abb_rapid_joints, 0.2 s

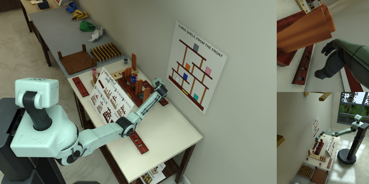R joints -47 55 51 35 -60 -78, 581 696 895, 40 36 -84, -38 90 21, 80, tips 20 7 149, 31 106 150, 8 106 150, -13 48 80. Torso joints 503. Base. Camera 363 -513 2111, 3 70 -72, 100 -1 4
MoveAbsJ [-46.9,54.8,51.2,35.4,-60.5,-78.2], vmax, fine, tool0;
g_MoveTo 80.0;
Set_thumb [19.6,6.7,148.8];
Set_index [30.8,105.7,150.2];
Set_middle [8.0,105.9,150.4];
Set_ring [-13.5,48.3,80.0];
Set_torso [503.1];
Set_base [0.0,0.0,0.0];

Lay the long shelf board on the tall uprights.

MoveAbsJ [-46.9,54.9,51.9,35.2,-61.1,-77.7], vmax, fine, tool0;
g_MoveTo 80.2;
Set_thumb [19.7,6.4,148.8];
Set_index [30.9,105.5,150.2];
Set_ring [-13.5,48.3,80.3];
Set_torso [477.6];
